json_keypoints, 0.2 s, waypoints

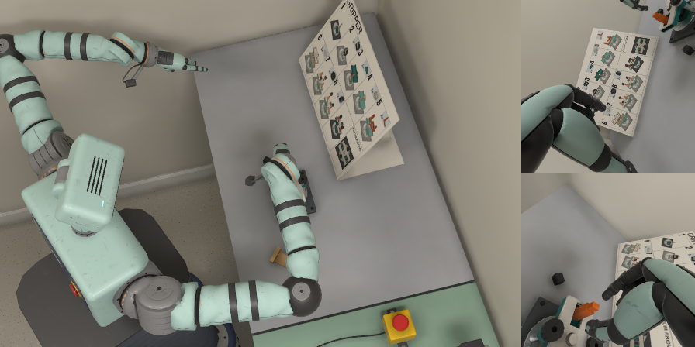R 520 -58 156, 4 2 -100, 64 77 4, 18, tips 12 18 104, 13 60 105, 5 37 62. L 478 302 223, 45 8 -89, -64 73 -26, 61, tips 13 11 103, 13 -89 104, 5 -37 63. Base. Camera 74 -784 1838, 21 40 -89, 81 -59 -7
{"right": {"points": [515.5, -60.2, 275.5, 507.8, -72.9, 154.9, 532.2, -43.7, 156.3], "thumb": [12.1, 17.8, 104.1], "index": [12.8, 60.5, 105.5], "middle": [5.1, 36.5, 62.2]}, "left": {"points": [423.6, 291.8, 329.9, 452.3, 330.9, 212.9, 503.6, 272.1, 233.7], "thumb": [12.8, 10.6, 103.2], "index": [13.0, -88.8, 103.9], "middle": [4.7, -36.8, 63.0]}, "base": [0.0, 0.0, 0.000]}

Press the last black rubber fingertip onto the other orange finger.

{"right": {"points": [519.0, -26.8, 259.6, 511.4, -36.5, 138.7, 539.6, -11.2, 140.8], "thumb": [12.2, 17.6, 104.1], "index": [12.7, 60.2, 104.7], "middle": [5.0, 36.0, 62.4]}, "left": {"points": [423.9, 292.0, 329.8, 452.6, 331.0, 212.8, 503.8, 272.3, 233.6], "thumb": [12.7, 10.2, 103.3], "index": [12.9, -89.0, 104.2], "middle": [4.7, -36.7, 62.9]}, "base": [-0.1, -0.1, 0.000]}
